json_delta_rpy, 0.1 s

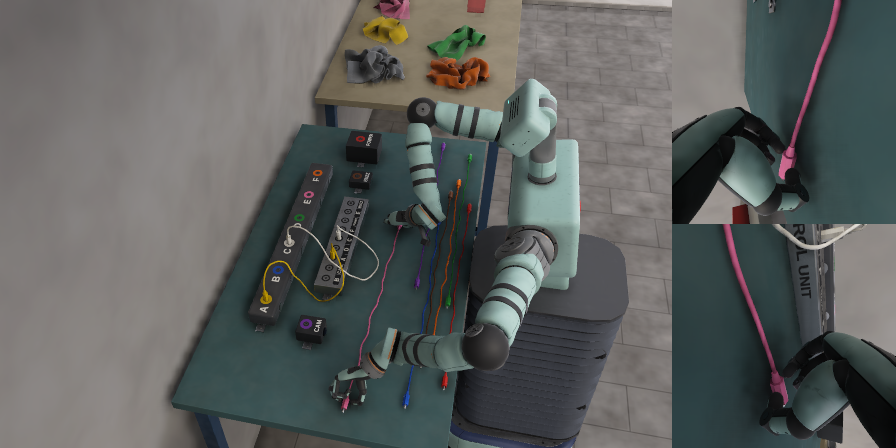R 417 -121 866, 1 -57 -82, 100 -2 3, 11, tips 14 22 91, 15 56 91, 5 36 62. L 438 519 865, 5 57 -82, -100 5 -2, 12, tips 15 -22 90, 14 -56 91, 5 -36 62. Base. Camera 186 1324 2275, 21 -69 -69, -97 -24 -5

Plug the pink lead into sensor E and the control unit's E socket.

{"right": {"position": {"x": -0.2, "y": -0.5, "z": -0.9}}, "left": {"position": {"x": -0.3, "y": -0.2, "z": -0.9}, "grip": 0.15}}
